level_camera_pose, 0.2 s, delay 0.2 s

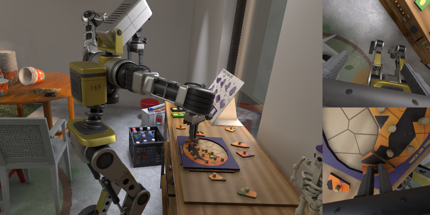R 177 493 977, 0 100 1, -68 1 -73, 11. L -141 239 1369, 0 100 0, 61 0 -79, 110. Base. Camera 549, 2 34 94, 100 -6 0
R544623494500600501432501427011 L465560592500600500561500421110 B500500500

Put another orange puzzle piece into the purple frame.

R544626494500600501432501427000
